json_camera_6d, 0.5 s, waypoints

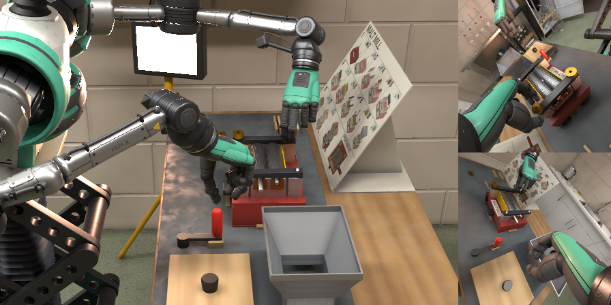R -8 71 1218, -1 87 49, 80 -29 52, 18, tips 15 31 124, 23 63 125, 6 64 125, -10 40 66, -21 39 60. L 137 -47 1546, -1 87 49, 23 -47 85, 31, tips 15 -24 125, 24 -70 125, 7 -70 126, -10 -40 64, -22 -39 57. Base. Camera 858, 0 -87 -49
{"right": {"position": [-0.008, 0.071, 1.218], "rotation": [-0.595, -0.395, 0.699, 0.803, -0.288, 0.521], "gripper": 0.018, "thumb": [0.015, 0.031, 0.124], "index": [0.023, 0.063, 0.125], "middle": [0.006, 0.064, 0.125], "ring": [-0.010, 0.040, 0.066], "little": [-0.021, 0.039, 0.060]}, "left": {"position": [0.137, -0.047, 1.546], "rotation": [-0.972, -0.122, 0.200, 0.234, -0.472, 0.850], "gripper": 0.031, "thumb": [0.015, -0.024, 0.125], "index": [0.024, -0.070, 0.125], "middle": [0.007, -0.070, 0.126], "ring": [-0.010, -0.040, 0.064], "little": [-0.022, -0.039, 0.057]}, "base": [0.000, 0.000, 0.000]}

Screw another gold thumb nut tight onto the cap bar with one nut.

{"right": {"position": [-0.009, 0.071, 1.218], "rotation": [-0.596, -0.395, 0.700, 0.803, -0.287, 0.522], "gripper": 0.018, "thumb": [0.015, 0.031, 0.124], "index": [0.023, 0.063, 0.125], "middle": [0.006, 0.064, 0.125], "ring": [-0.010, 0.040, 0.066], "little": [-0.022, 0.039, 0.060]}, "left": {"position": [0.135, -0.047, 1.546], "rotation": [-0.716, 0.326, -0.617, -0.698, -0.345, 0.627], "gripper": 0.031, "thumb": [0.015, -0.023, 0.125], "index": [0.024, -0.070, 0.125], "middle": [0.007, -0.070, 0.125], "ring": [-0.010, -0.040, 0.066], "little": [-0.021, -0.039, 0.060]}, "base": [0.000, 0.000, 0.000]}
